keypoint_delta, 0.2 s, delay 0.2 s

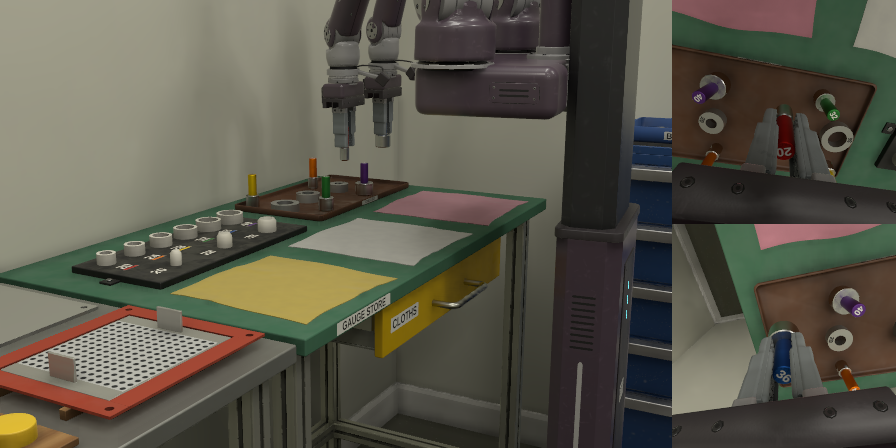R 106 280 2097, 0 100 1, -51 0 -86, 18. L 16 281 1914, 1 100 -1, -51 0 -86, 17. Base. Camera 1262, 0 23 97, 100 1 0

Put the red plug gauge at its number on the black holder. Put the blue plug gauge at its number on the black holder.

R501499499490500486508500516 L501499499508500516491500486 B521547499
